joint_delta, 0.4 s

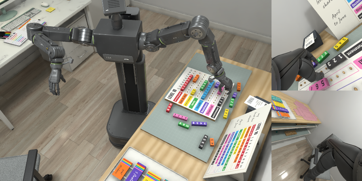R joints 144 76 -129 137 76 -72 62, 421 -259 1083, 0 0 -100, 100 0 0, 81, tips 13 -10 103, 18 89 104, 3 90 105, -11 90 102, -24 88 86. L joints -19 129 -76 110 152 22 26, 155 673 895, 0 -1 -100, -27 -96 1, 18, tips 12 -18 105, 13 -60 105, 5 -37 62, -8 -33 56, -18 -33 50. Torso joints 719. Base. Camera 1250 435 2099, -64 -19 -75, -21 97 -8

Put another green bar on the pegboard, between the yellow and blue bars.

R500501500501500499500500t500500500 L402470589353457408625499t500500500i500500500m500500500r500501500l500500500 B500500500
